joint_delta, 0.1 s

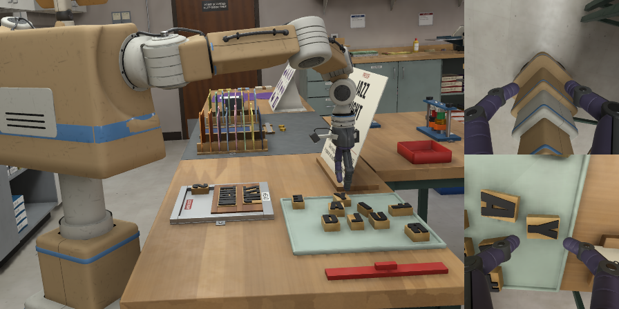R joints 101 51 -122 65 -70 15 72, 427 -504 69, 0 0 -100, 83 55 0, 53, tips 0 -35 146, 0 35 146. L joints 117 46 -122 132 -69 4 -53, 299 298 117, 0 1 -100, 71 -70 0, 56, tips 0 37 146, 0 -36 147. Torso joints 500. Base. Camera -758 -905 467, 82 51 -25, 52 -86 -6

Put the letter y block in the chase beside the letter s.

R500501501506501497503499t500500500i500500500 L500500500500500500500501t500500500i500500500 B500500500
